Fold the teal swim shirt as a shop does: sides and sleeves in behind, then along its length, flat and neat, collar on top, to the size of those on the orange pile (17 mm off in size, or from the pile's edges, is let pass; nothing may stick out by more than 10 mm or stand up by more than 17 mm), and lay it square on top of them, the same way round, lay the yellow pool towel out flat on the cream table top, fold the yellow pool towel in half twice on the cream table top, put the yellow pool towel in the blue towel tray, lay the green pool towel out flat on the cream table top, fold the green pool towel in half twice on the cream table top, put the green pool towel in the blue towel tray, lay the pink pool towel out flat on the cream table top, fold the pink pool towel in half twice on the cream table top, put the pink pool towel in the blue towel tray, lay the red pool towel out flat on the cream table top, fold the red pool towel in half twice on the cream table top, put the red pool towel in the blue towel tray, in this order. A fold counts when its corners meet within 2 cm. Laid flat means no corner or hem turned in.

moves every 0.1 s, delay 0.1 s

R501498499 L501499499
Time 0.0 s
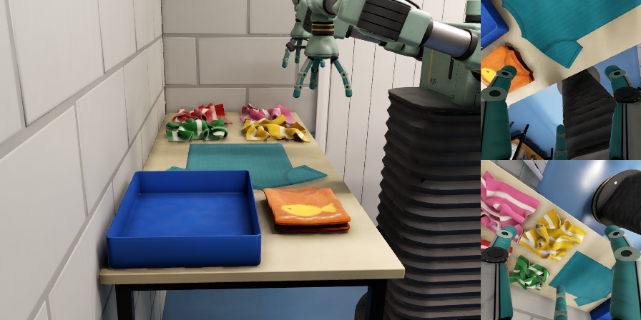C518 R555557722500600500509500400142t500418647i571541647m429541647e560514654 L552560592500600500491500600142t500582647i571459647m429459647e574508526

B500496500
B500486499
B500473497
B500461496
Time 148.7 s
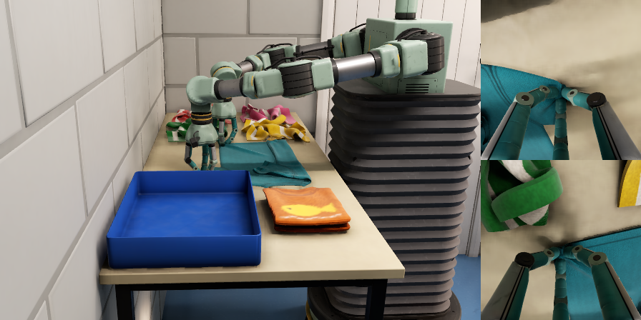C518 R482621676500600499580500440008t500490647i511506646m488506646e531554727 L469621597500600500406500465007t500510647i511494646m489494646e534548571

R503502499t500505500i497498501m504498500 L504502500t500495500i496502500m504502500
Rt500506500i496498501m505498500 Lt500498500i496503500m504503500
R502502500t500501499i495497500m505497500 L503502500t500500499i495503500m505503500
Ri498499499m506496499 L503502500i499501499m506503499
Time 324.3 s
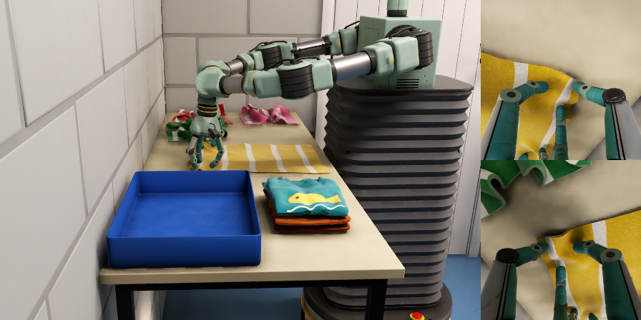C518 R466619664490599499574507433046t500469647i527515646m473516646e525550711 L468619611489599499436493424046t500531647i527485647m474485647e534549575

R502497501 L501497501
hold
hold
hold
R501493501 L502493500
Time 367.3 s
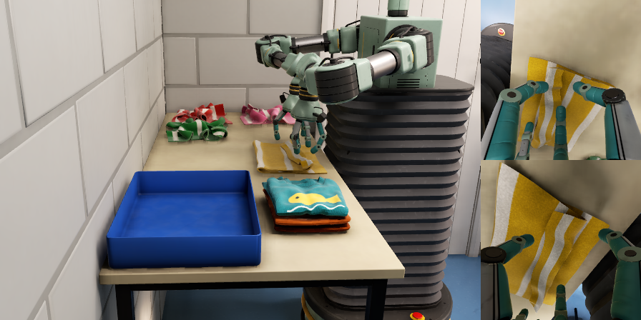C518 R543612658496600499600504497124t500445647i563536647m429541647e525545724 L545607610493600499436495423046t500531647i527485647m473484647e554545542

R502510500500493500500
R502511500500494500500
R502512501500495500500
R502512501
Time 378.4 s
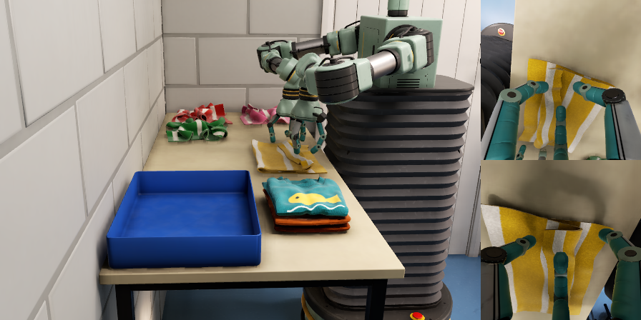C518 R538616662497600499594503466078t500448647i563536647m515492615e527551731 L545607610493600499436495423046t500531647i527485647m473484647e554545542

R501506501
R500508501
R500508501t500501500
R501507501t500502500
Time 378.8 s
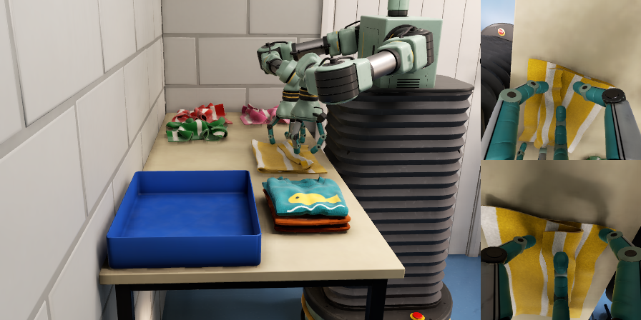C518 R538618663497600499594503466079t500448647i563536647m515491614e527552731 L545607610493600499436495423046t500531647i527485647m473484647e554545542

R501504501t500503499
Rt500504499
hold
Rt500504499
Rt500503499
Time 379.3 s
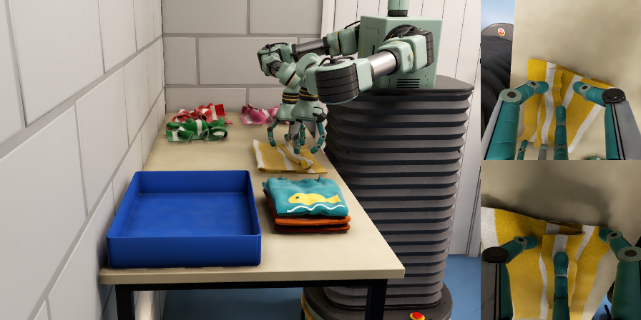C518 R538620663497600499594503466076t500453645i563536647m515491614e528554732 L545607610493600499436495423046t500531647i527485647m473484647e554545542

hold
Rt500502499
Rt500502499
R501500501
R501501501t500502499
R501502501t500502499
R501503500
R501503500t500501499
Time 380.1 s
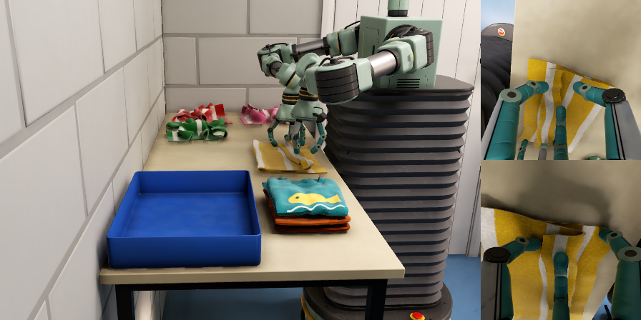C518 R538621663497600499594503466073t500457643i563536647m515491614e528554732 L545607610493600499436495423046t500531647i527485647m473484647e554545542

R501503500t500501499
R501502501
Rt500501499
hold
hold
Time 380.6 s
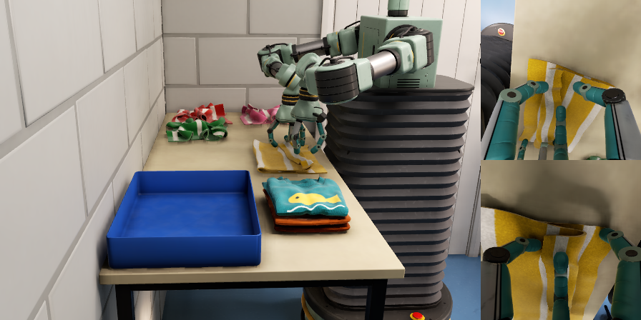C518 R538621663497600500594502466073t500458642i564536646m515491614e528554731 L545607610493600499436495423046t500531647i527485647m473484647e554545542

Rt500483503
hold
Rt500485502
Rt500492501
hold
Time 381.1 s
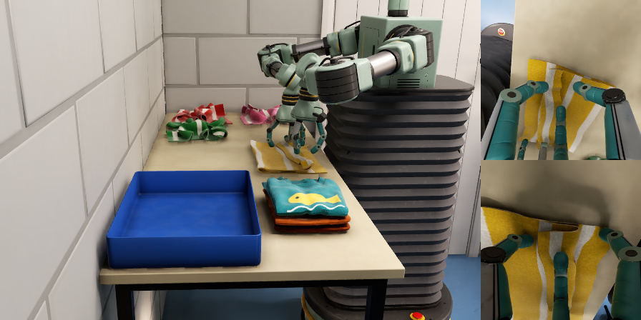C518 R538621663497600500594503466082t500444644i564536646m515491614e528554731 L545607610493600499436495423046t500531647i527485647m473484647e554545542

hold
Rt500496501
Rt500494501
Rt500494501
Rt500494501
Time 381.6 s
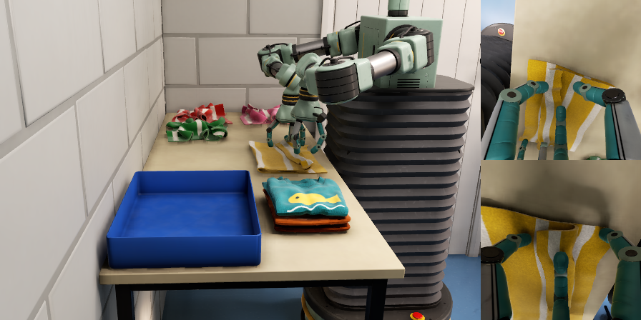C518 R538621663497600500594503466084t500441646i563536646m515491614e528554731 L545607610493600499436495423046t500531647i527485647m473484647e554545542

Rt500494500
Rt500495500
hold
Rt500496500
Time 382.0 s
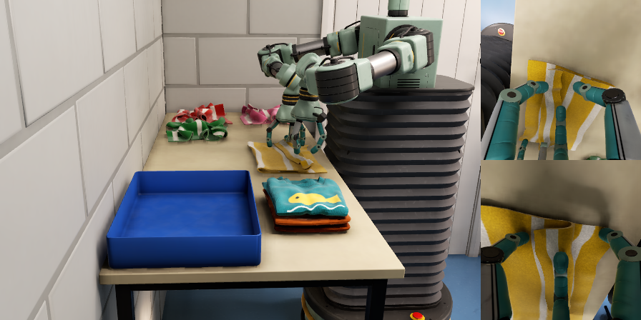C518 R538621663497600500594503466086t500437646i563536646m515491614e528554731 L545607610493600499436495423046t500531647i527485647m473484647e554545542

hold
R501497501
R501493501
R500487501
R500483501499500500500
R501482501
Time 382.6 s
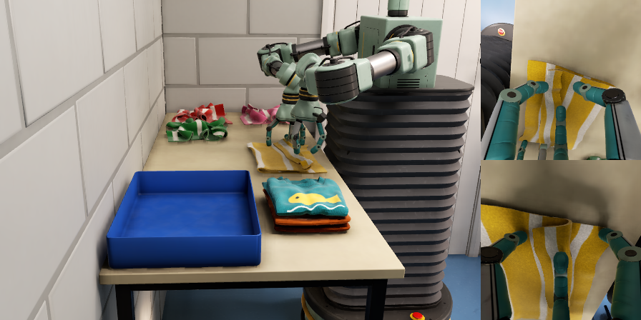C518 R538620663497600499594503466089t500434646i563536647m515491614e527554731 L545607610494600499436495423046t500531647i527485647m473484647e554545542

R502484501
R501489501
hold
hold
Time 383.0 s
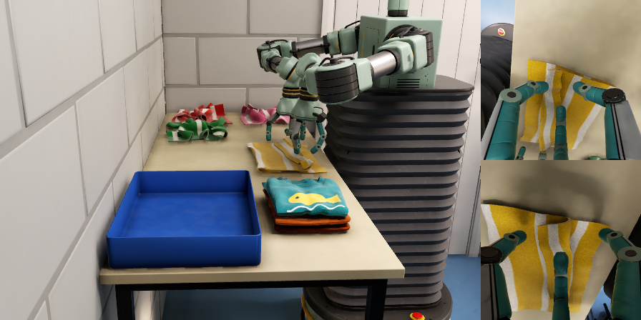C518 R538615663497600499594503466089t500433646i563536647m515491614e527550732 L545607610493600499436495423046t500531647i527485647m473484647e554545542

hold
Rt500502500i497499500m498501505
Rt500522501i483491502m493504512
Rt500531501i480489502m487508516
Rt500525502i482489501m486508515
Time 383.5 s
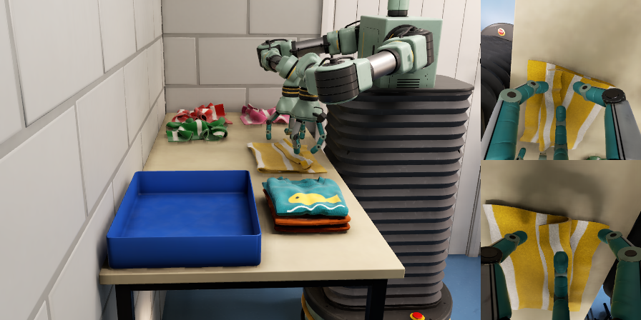C518 R538614663497600499594503466082t500438647i559534647m514492619e527550732 L545607610493600499436495423046t500531647i527485647m473484647e554545542

Rt500532494i487492499m484509514
Rt500533489i492495499m483510513
Rt500532487i495497498m482510511
Rt500525488m481511509
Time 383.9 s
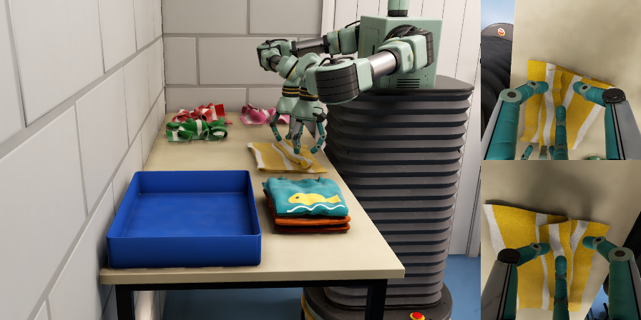C518 R538614663497600499594503466032t500479643i540523648m496502637e527550732 L545607610493600499436495423046t500531647i527485647m473484647e554545542

Rt500521489i499500499m483510506
Rt500519489m483510504
Rt500518489m484509502
Rt500513491m487507500
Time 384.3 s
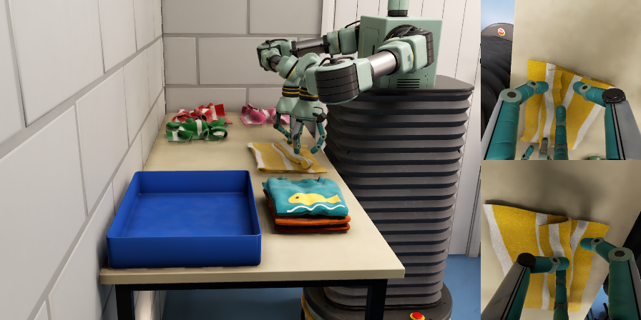C518 R538614663497600499594503466037t500508629i537522646m476514646e527550732 L545607610493600499436495423046t500531647i527485647m473484647e554545542

Rm492505500
Rt500502496
Rt500501495 Lt500490500i511494500m490494500
Rt500500496 Lt500481499
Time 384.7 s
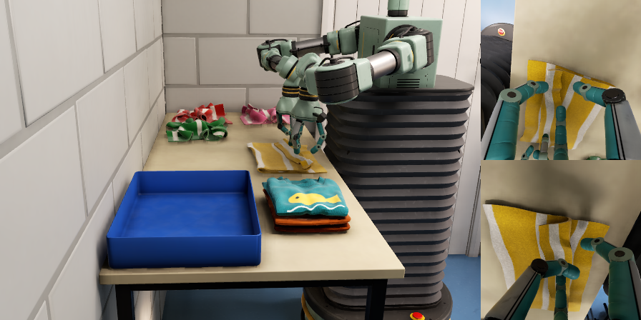C518 R538614663497600499594503466055t500521620i537522646m463521647e527550732 L545607610493600499436495423046t500531647i527485647m473484647e554545542

Rt500500496 Lt500472490
Lt500471485
Lt500472482
Lt500478484
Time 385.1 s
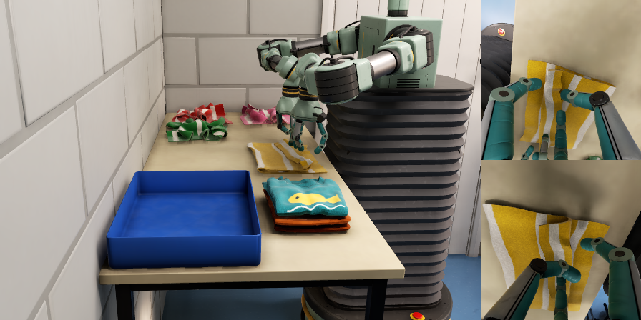C518 R538614663497600499594503466056t500521615i537522646m463522647e527550732 L545607610493600499436495423043t500503639i537479647m463479647e554545542

Lt500484488
hold
Rt500500501 Lt500497495
Lt500499496
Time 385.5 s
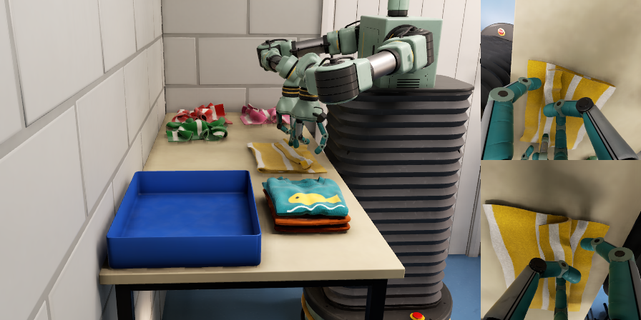C518 R538614663497600499594503466056t500521615i537522646m463522647e527550732 L545607610493600499436495423055t500480623i538479647m463479647e554545542

Rt500500501 Lt500500496
Rt500500502 Lt500500496
Rt500500501 Lt500500496
Rt500500498
hold
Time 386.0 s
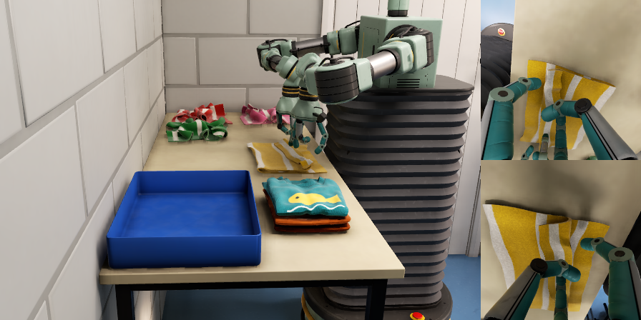C518 R538614663497600499594503466056t500521617i537522646m463522647e527550732 L545607610493600499436495423056t500479616i538479647m463479647e554545542

L500499501500501500500t500500499
R497499500500498499500t500500499 L497499502500504499500
R493498499500495498500 L493499503500509498500
R487498498500492498500 L489499505501513497500t500500501
R484498497500490497500 L486499506501517496500
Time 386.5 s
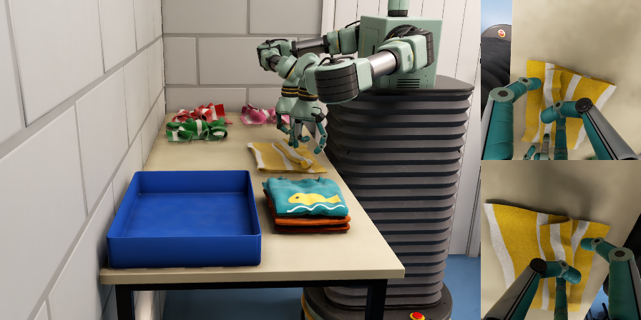C518 R537614663498600499595502467056t500521614i537522646m463522647e527550732 L544607611494600499433496425056t500479614i538479647m463479647e554545542

R481498496500489496500 L484500507501520496500t500500502
R480498495500488496500t500500501 L482500508501522495500t500500502
R478497495499487496500 L481501508502524495500t500500501
R478497495499487496500t500500502 L480502508502524495500t500500498
